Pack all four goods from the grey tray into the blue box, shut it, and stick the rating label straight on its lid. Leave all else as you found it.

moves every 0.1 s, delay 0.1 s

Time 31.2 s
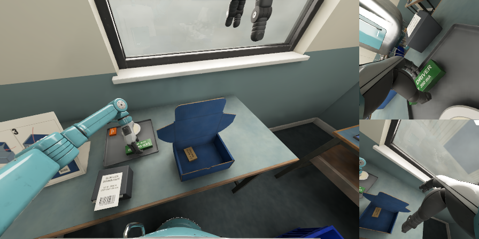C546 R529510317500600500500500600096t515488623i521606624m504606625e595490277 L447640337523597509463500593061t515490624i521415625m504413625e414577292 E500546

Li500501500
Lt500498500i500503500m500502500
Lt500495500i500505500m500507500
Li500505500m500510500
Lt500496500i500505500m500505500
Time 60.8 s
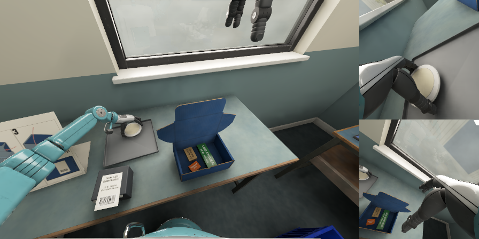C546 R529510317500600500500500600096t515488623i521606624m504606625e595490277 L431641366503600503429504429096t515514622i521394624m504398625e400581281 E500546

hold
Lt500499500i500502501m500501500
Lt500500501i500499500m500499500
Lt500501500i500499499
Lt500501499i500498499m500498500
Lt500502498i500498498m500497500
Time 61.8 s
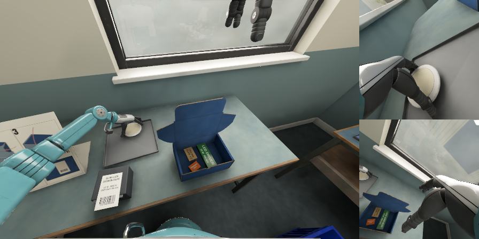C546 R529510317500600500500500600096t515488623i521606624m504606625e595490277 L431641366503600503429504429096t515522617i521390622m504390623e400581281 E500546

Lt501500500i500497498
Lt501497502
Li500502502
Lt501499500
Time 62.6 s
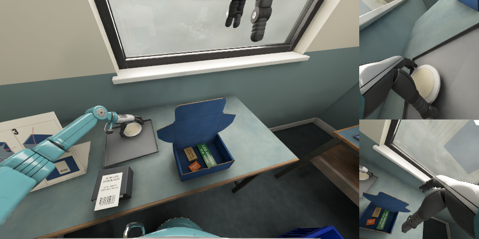C546 R529510317500600500500500600096t515488623i521606624m504606625e595490277 L432641366503600503429504429096t516521618i521385619m504385620e400581281 E500546

L501500501
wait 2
Lt500496503i500506504m500505503
hold
Li500508504m500505503
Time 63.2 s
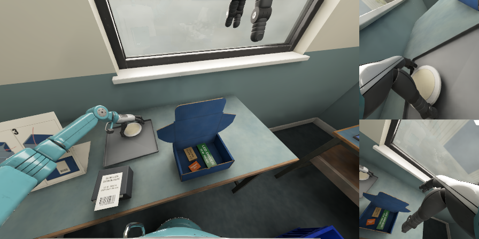C546 R529510317500600500500500600096t515488623i521606624m504606625e595490277 L432641367503600503429504429096t515521618i521386620m504386621e401581281 E500546

Lt500499500i500509504m500505503
Lt500500499m500505502
Lm500505501
Li500499500m500505501
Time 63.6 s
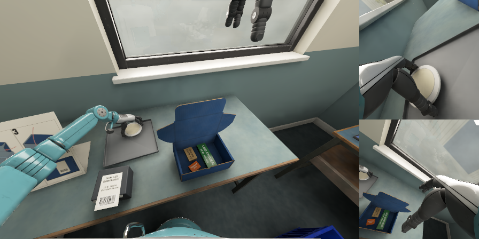C546 R529510317500600500500500600096t515488623i521606624m504606625e595490277 L432641367503600503429504429096t515518620i521396625m504392625e401581281 E500546

Lm500505500
Lt500501500m500506500
Lm500505500
Li500499500m500505500
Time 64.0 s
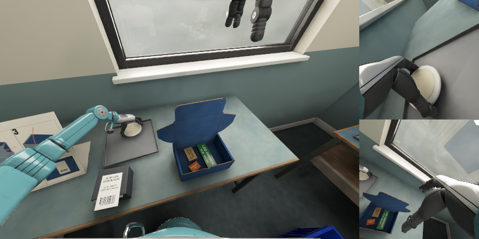C546 R529510317500600500500500600096t515488623i521606624m504606625e595490277 L432641367503600503429504429096t515519619i521395624m504399625e401581281 E500546

Lm500505500
Lm500505500
Lt500495501i500502500m500501500
Lt500494502
Lt500493502i500501500
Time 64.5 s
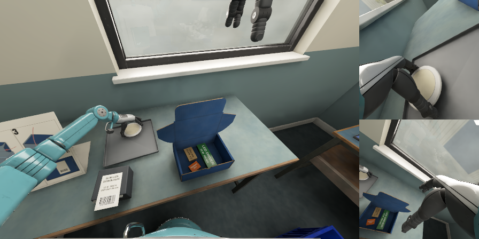C546 R529510317500600500500500600096t515488623i521606624m504606625e595490277 L432641367503600503429504429096t515520619i521397625m504404625e401581281 E500546

Lt500495502m500502500
hold
hold
Lt499493502i500503501m500504500
Lt499491502i500504501m500505500
hold
Lt499493502i500505501
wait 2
L501487500
L501472499
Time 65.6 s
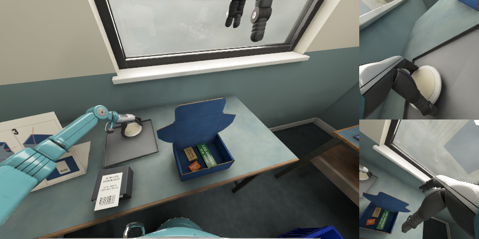C546 R529510317500600500500500600096t515488623i521606624m504606625e595490277 L432641367503600503429504429096t515517620i521397625m504403625e401581281 E500546

L501458497499501500500
L504451493
L507448488498501501500e481479496
L508448483498502501500
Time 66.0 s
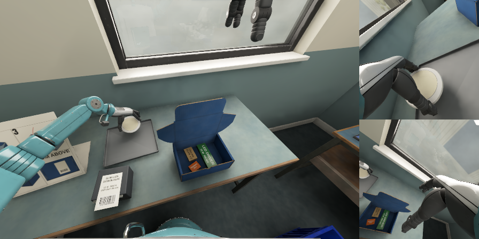C546 R529510317500600500500500600096t515488623i521606624m504606625e595490277 L433626365503600502429504430096t515516621i521398625m504403625e395575280 E500546

L510451477498502501500
L512453473498502501500
L515456469498502500500
L517458467498503500500
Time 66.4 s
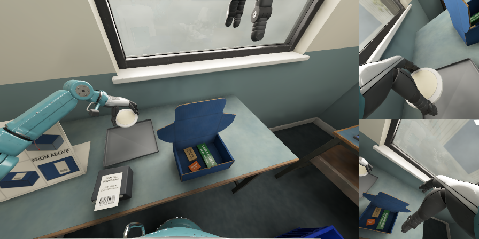C546 R529510317500600500500500600096t515488623i521606624m504606625e595490277 L437604356500600500427500432096t515516621i521398625m504403625e388567277 E500546

L519462465499503500500
L521463464499503500500
L524465464500504499500
L528468465500504498500
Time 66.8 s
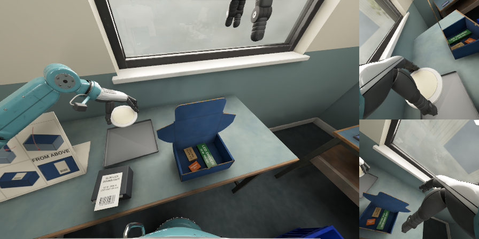C546 R529510317500600500500500600096t515488623i521606624m504606625e595490277 L445588341500600499425499434096t515516621i521398625m504403625e383562274 E500546

L532471466500504498500
L536473467501504499500t499495501i499504501e506490512
L540477469501504499500
L544482472501503498500
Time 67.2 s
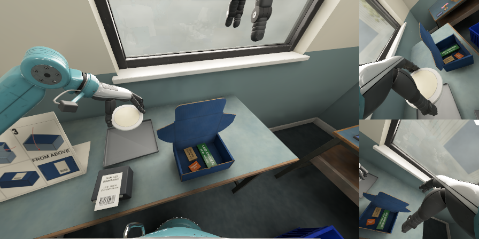C546 R529510317500600500500500600096t515488623i521606624m504606625e595490277 L458575326501600500421501439096t515516621i521398625m504403625e383558277 E500546

L547489476501503498500
L550494480501503499500
L552500484
L553506489
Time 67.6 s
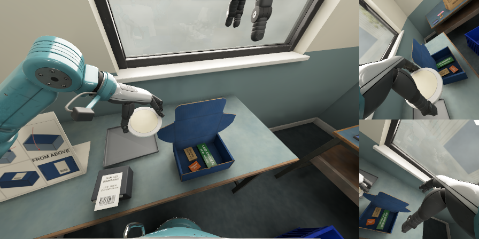C546 R529510317500600500500500600096t515488623i521606624m504606625e595490277 L478570315503600502418504442096t515517620i521398625m504403625e394557288 E500546

L553513493
L552518497
L550523500m501505501
L548527503
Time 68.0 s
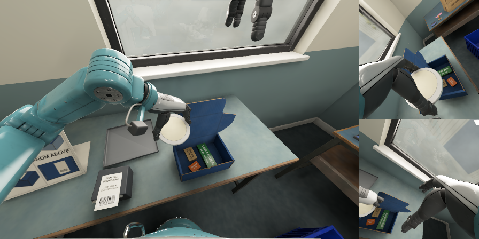C546 R529510317500600500500500600096t515488623i521606624m504606625e595490277 L501575312503600502418503443096t515517620i521398625m504403625e413559299 E500546

L545532506
L541536508
L537539510
L533542512
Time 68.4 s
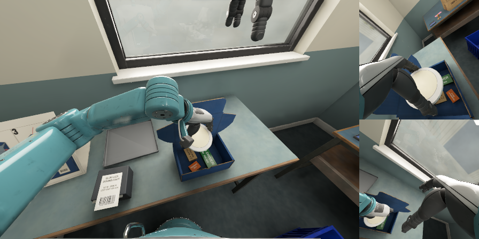C546 R529510317500600500500500600096t515488623i521606624m504606625e595490277 L520588314503600502418503443096t515517620i521398625m504403626e430565302 E500546

L526544513
L519544513
L510540512501500499500e505515493
L504533510
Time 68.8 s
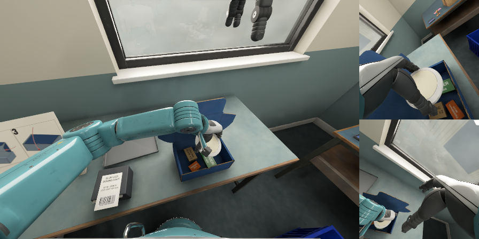C546 R529510317500600500500500600096t515488623i521606624m504606625e595490277 L532606319503600502418503443096t515517620i521398625m504403626e439574300 E500546

L500519507
L500507503
hold
hold
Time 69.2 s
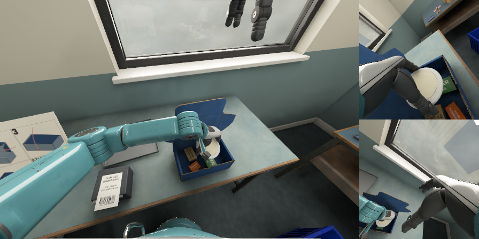C546 R529510317500600500500500600096t515488623i521606624m504606625e595490277 L534615322504600502418504443096t515517620i521398625m504403626e440577298 E500546

L498512504
L497525506
L498532505
L500531501
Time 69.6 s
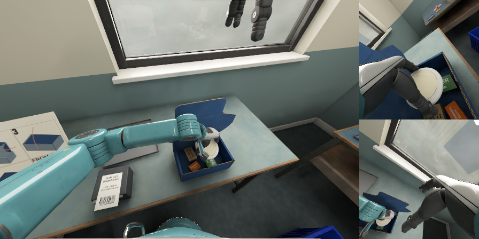C546 R529510317500600500500500600096t515488623i521606624m504606625e595490277 L533620323504600503418504443096t515517620i521398626m504403626e439579297 E500546

L500527500
L500522499
L500516500
L500511500
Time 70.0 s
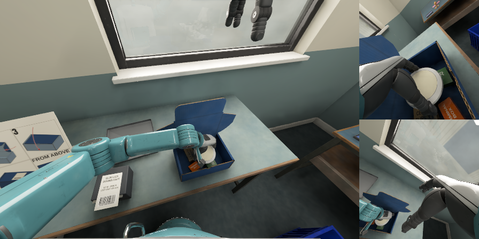C546 R529510317500600500500500600096t515488623i521606624m504606625e595490277 L533632323504600502418504443096t515517620i521398626m504403626e440584293 E500546

L500508500
L500505500t499496501i500503501m501504500
L500503500t500499500i500501500m500502500
Lt500501500i500499500m500499500
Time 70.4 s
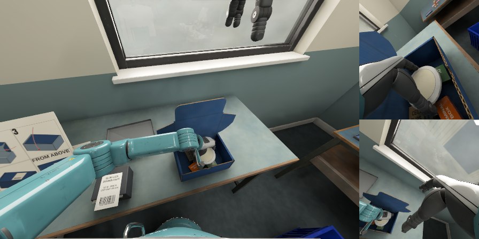C546 R529510317500600500500500600096t515488623i521606624m504606625e595490277 L533635323504600502418505443096t515517620i521398625m504402626e440586292 E500546

Lt500501499
Lt500501499i500498499m500498500
Lt500502499i500497499m500497500
Lt500504498i500488495m500492500
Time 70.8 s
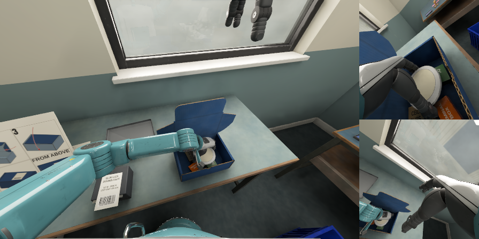C546 R529510317500600500500500600096t515488623i521606624m504606625e595490277 L533636323504600503418505443096t515520619i521397625m504401626e440586292 E500546

Lt501508495i500485492m500484494
Lt498506496i500488493m500486493
Lt499502498i500494495m500490494
Lt500497502
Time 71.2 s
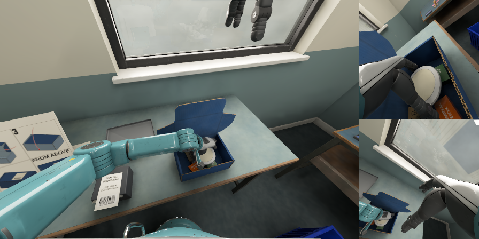C546 R529510317500600500500500600096t515488623i521606624m504606625e595490277 L533636323504600503418504443096t515527615i521387621m504387622e440586292 E500546

Lt503497502
Lt503497502i500499499
Lt500499501
Lt499499500
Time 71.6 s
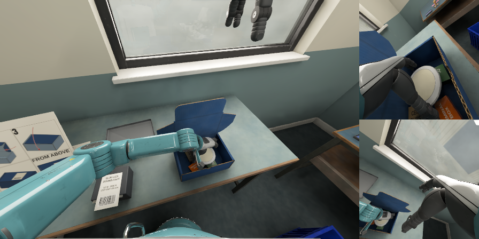C546 R529510317500600500500500600096t515488623i521606624m504606625e595490277 L533636323504600503418504443096t516524617i521384617m504383619e440586292 E500546

hold
hold
L496485495
L490471489
L480464485e477487507
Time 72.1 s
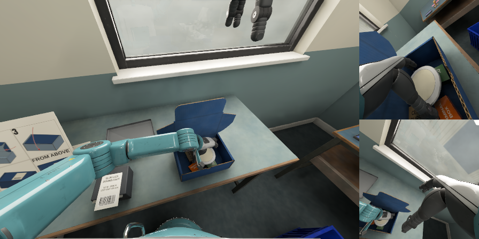C546 R529510317500600500500500600096t515488623i521606624m504606625e595490277 L532633323504600502418504443096t516522617i521384618m504383619e439585292 E500546

L471465483499500501500
L463469485
L458474488
L454480489
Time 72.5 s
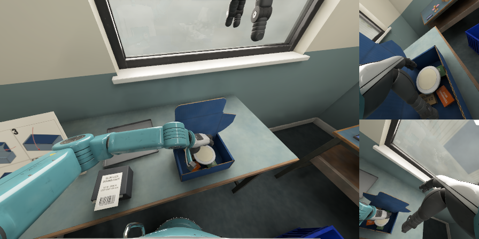C546 R529510317500600500500500600096t515488623i521606624m504606625e595490277 L521619316503600502418504443096t516522617i521384618m504383619e427580294 E500546

L452485489
L452491486
L454495484
L460499483500500500500e459489477
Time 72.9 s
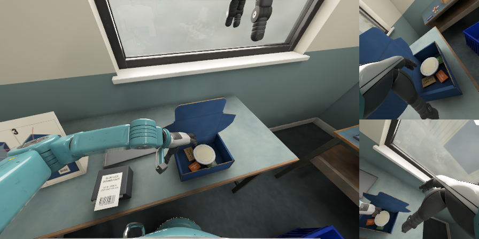C546 R529510317500600500500500600096t515488623i521606624m504606625e595490277 L501612311503600502418504443096t515522617i521384618m504383619e408576289 E500546

L468501484
L482501490
hold
hold
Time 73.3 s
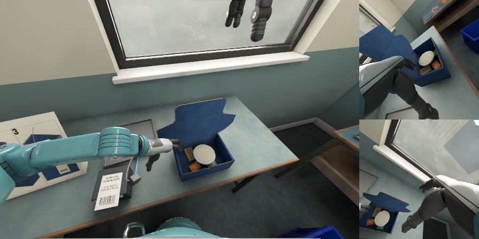C546 R529510317500600500500500600096t515488623i521606624m504606625e595490277 L488612305504600503418505443096t515522617i521384618m504383619e394573280 E500546

L500500501
B499500500
B496496503
B490488508
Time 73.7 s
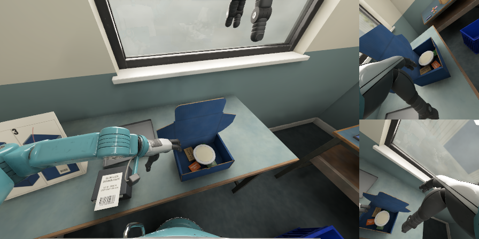C546 R529510317500600500500500600096t515488623i521606624m504606625e595490277 L487612305504600502418504443096t515522617i521384618m504383619e394573280 E500546

B482478513
B475470518
B469463523
B465458526
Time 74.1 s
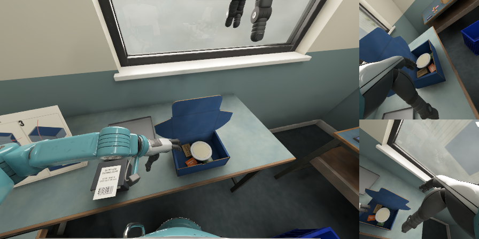C546 R529510317500600500500500600096t515488623i521606624m504606625e595490277 L488612305504600502418504443096t515522617i521384618m504383619e394573280 E500546

B462454529
B460451530
B459450531
B460451530
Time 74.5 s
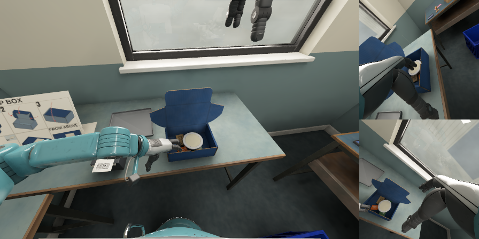C546 R529510317500600500500500600096t515488623i521606624m504606625e595490277 L488612305504600502418504443096t515522617i521384618m504383619e394573280 E500546

B463454528
B466458526
B470464523
B476471519
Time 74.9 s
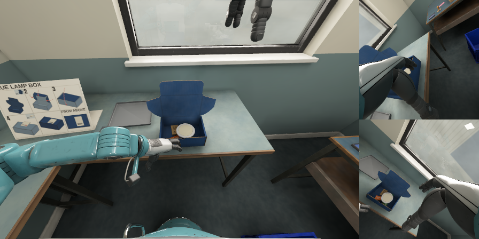C546 R529510317500600500500500600096t515488623i521606624m504606625e594490278 L487612305503600503418504443096t515522617i521384618m504383619e394573281 E500546

B482479513
B489487508
hold
hold
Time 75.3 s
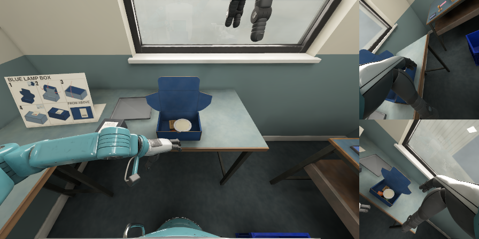C546 R529510317500600500500500600096t515488623i521606624m504606625e594490278 L487612305503600503418504443096t515522617i521384618m504383619e393573281 E500546

hold
hold
hold
hold
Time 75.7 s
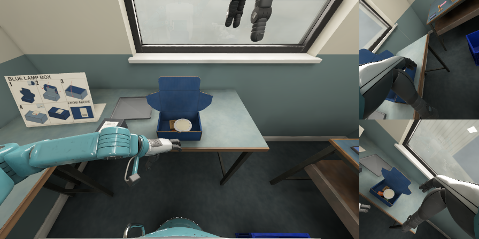C546 R529510317500600500500500600096t515488623i521606624m504606625e595490277 L488612305504600502418504443096t515522617i521384618m504383619e394573280 E500546

hold
hold
hold
hold
R498501501500500501500
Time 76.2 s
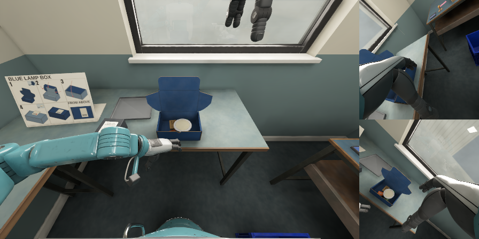C546 R529510317500600500500500600096t515488623i521606624m504606625e595490277 L487612305503600502418504443096t515522617i521384618m504383619e394573280 E500546

R494505504499501505500
R490509507497503509500
R485513510496504514500e503508506
R479516512494506519500e504509506
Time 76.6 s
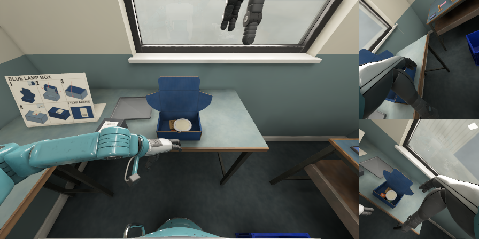C546 R526512318493600498502502600096t515488623i521606624m504606625e595492279 L487612305503600502418504443096t515522617i521384618m504383619e394573280 E500546

R475519514492508523500e505513509
R472521515490510527500e505517512
R469522516487513531500e507520512
R468522517483515534500e506521512
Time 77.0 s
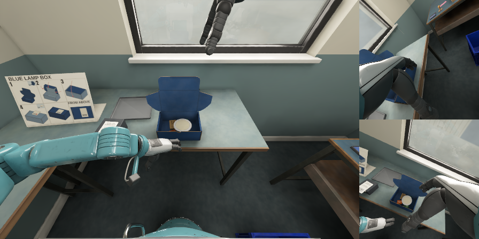C546 R514520323461591490510516598096t515488623i521606624m504606625e597497283 L487612305503600502418504443096t515522617i521384618m504383619e394573280 E500546

R468522517479517536500e507525513
R470520518475519538500e508527512
R473519519471521540500e508528511
R479518521468523541500e509531510
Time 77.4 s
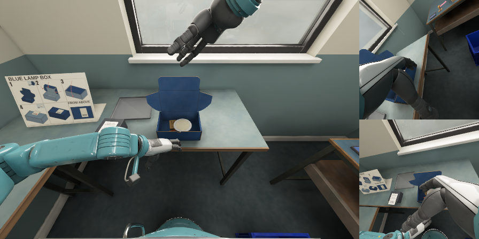C546 R499527330418554482516552584096t515488623i521606624m504606625e599507288 L487612305503600502418504443096t515522617i521384618m504383619e394573280 E500546

R485518522464523541500e510532508
R491519524462523541500
R499521526460523540500
R506523526459523539500
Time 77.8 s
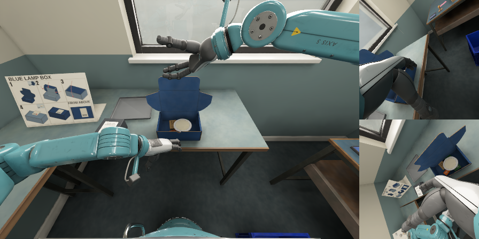C546 R491533341400492503494590543096t515488623i521606624m504606625e603521292 L487612305504600502418504443096t515522617i521384618m504383619e394573280 E500546

R512526526459522538500
R517528524460520538500
R521531522463519536500
R525533520466517534500e508526496
